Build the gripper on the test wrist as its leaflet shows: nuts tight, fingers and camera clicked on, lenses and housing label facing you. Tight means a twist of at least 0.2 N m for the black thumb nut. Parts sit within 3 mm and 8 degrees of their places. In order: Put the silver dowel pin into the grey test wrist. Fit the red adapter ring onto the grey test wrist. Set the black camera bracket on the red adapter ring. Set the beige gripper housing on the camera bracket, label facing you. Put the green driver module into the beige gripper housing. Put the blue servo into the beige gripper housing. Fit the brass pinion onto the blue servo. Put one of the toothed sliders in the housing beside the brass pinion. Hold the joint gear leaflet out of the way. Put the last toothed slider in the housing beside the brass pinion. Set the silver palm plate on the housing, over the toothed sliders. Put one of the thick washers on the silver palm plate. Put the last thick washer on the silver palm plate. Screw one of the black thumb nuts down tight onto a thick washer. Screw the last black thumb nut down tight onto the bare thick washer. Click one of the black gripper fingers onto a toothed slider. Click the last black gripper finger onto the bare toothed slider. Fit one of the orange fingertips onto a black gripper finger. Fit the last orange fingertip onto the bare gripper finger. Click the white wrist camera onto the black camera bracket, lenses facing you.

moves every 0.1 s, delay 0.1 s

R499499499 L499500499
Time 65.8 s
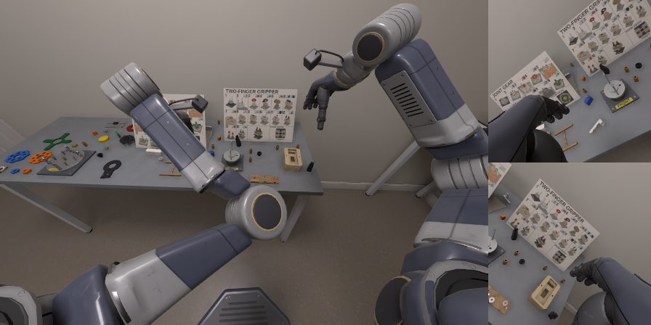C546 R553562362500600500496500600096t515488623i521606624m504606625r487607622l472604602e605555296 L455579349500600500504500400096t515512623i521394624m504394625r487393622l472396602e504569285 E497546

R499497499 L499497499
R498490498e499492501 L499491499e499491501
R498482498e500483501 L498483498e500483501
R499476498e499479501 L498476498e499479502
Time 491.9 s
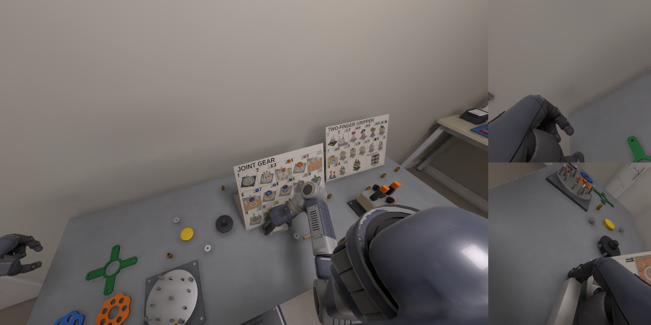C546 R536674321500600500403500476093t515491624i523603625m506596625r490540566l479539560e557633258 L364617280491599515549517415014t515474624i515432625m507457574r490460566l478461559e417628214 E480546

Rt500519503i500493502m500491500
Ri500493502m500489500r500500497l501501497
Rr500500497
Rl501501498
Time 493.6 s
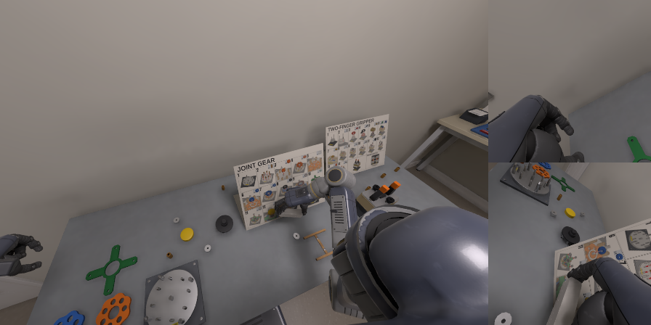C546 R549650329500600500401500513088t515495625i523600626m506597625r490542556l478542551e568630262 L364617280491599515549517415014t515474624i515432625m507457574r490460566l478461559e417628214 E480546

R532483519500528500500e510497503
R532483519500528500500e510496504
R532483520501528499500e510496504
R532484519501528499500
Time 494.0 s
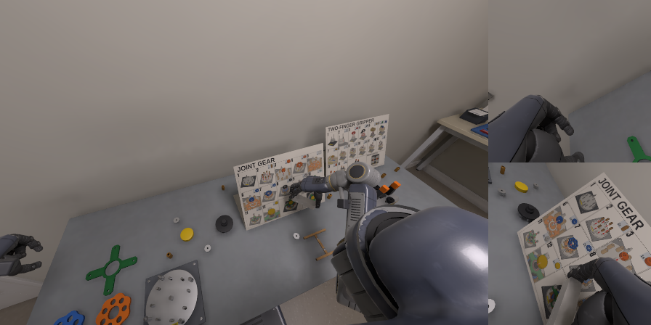C546 R563642338499600499416500554088t515495625i523600626m506597625r490542556l478542551e572629264 L364617280491599515549517415014t515474624i515432625m507457574r490460566l478461559e417628214 E480546

R533483517500528500500
R534483515500528500500
R534483511500528499500
R536483507500528499500
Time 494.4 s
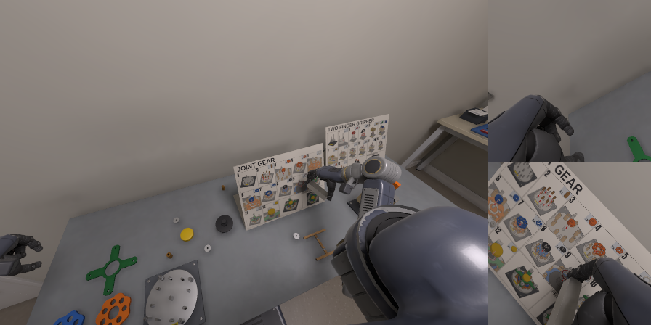C546 R577635346499600499446500584088t515495625i523600626m506597625r490542556l478542551e577627266 L364617280491599515549517415014t515474624i515432625m507457574r490460566l478461559e416628214 E480546

R537482503501528500500
R539482499501528500500
R541483494500528499500e511494499
R542483491500528499500
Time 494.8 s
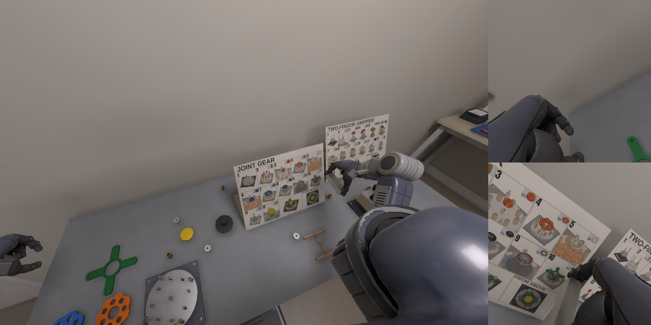C546 R594627348499600500487500599088t515495625i523600626m506597625r490542556l478542551e580625268 L364617280491599515549517415014t515474624i515432625m507457574r490460566l478461559e416627214 E480546

R542483487500528500500
R543483484500528500500
R544482483500528499500e507494508
R545483484500528499500
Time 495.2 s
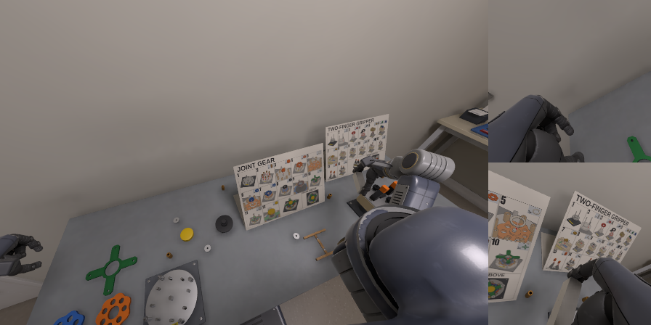C546 R613620343499600500530500595088t515495625i523600626m506597625r490542556l478542551e585622268 L364617280491599515549517415014t515474624i515432625m507457574r490460566l478461559e416628214 E480546

R544483484500527500500
R544483483500527500500
R544483483499528500500
R544484483499528500500
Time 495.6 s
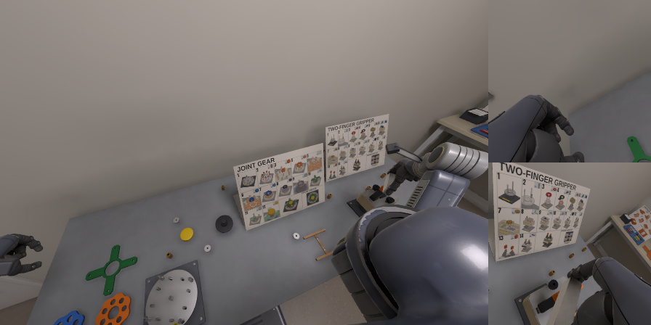C546 R633613336499600501567500574088t515495625i523600626m506597625r490542556l478542551e590618271 L364617280491599515549517415014t515474624i515432625m507457574r490460566l478461559e416628214 E480546

R542492484500527499500
R538504485500524499500
R527521489500517499500
R515535494500510499500
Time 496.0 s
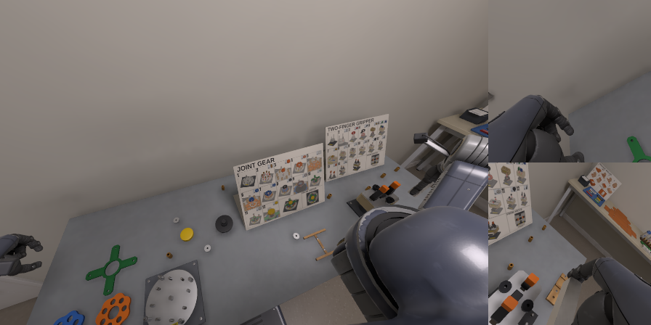C546 R651610329499600501591501542088t515495625i523600626m506597625r490542556l478542551e595613273 L364617280491599515549517415014t515474624i515432625m507457574r490460566l478461559e416628214 E480546

R506542497
R501542499e477519496
R499543499e477517496
R499543499e479514493
